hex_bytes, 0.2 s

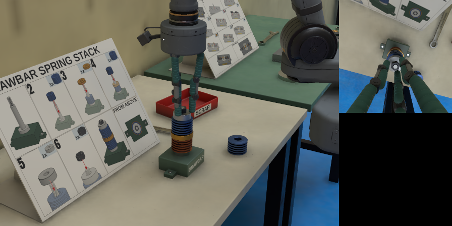R 29 474 1081, 0 100 0, -51 0 86, 28. Camera 631, 0 41 91, 100 0 0

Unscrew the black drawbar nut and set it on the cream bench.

8037FF8017FD80280EC7D
